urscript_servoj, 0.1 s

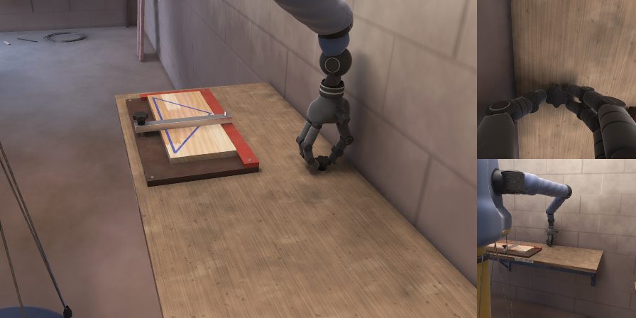R joints 90 29 -120 69 -62 11 -39, 917 -293 854, -1 1 -100, -99 15 1, 36, tips 0 -30 176, 15 28 178, -15 28 178. Torso joints 818. Base. Camera 203 -1236 1475, 39 79 -48, 90 -43 2
servoj([1.5737, 0.5069, -2.0906, 1.2041, -1.0845, 0.1871, -0.6814])
rq_move(195)
set_thumb([0.000, -0.030, 0.176])
set_index([0.015, 0.028, 0.178])
set_middle([-0.015, 0.028, 0.178])
set_torso([0.818])
set_base([0.000, 0.000, 0.0000])

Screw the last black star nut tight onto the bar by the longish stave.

rq_move(223)
set_thumb([0.000, -0.017, 0.172])
set_index([0.015, 0.018, 0.175])
set_middle([-0.015, 0.019, 0.176])
set_base([0.000, 0.000, 0.0004])
